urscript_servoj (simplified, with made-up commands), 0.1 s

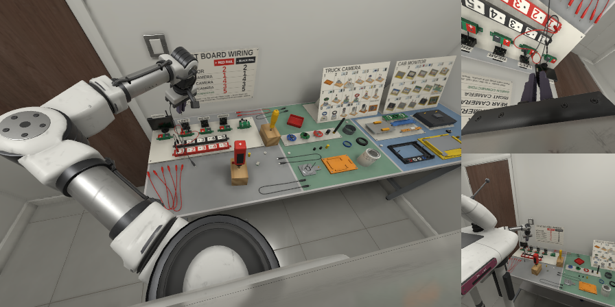R joints -52 108 91 98 -83 -85 -87, 826 82 246, 31 27 -91, -65 76 0, 8. Torso joints 671. Base. Head -11 52. Camera 243 -15 655, 60 -12 -79, -20 -98 0
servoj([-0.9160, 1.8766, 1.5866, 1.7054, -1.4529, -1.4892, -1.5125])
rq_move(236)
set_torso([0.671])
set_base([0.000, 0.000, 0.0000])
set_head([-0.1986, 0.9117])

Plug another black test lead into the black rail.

servoj([-0.9394, 1.8298, 1.6958, 1.8249, -1.2262, -1.3627, -1.5759])
rq_move(255)
set_torso([0.670])
set_head([-0.1976, 0.9113])
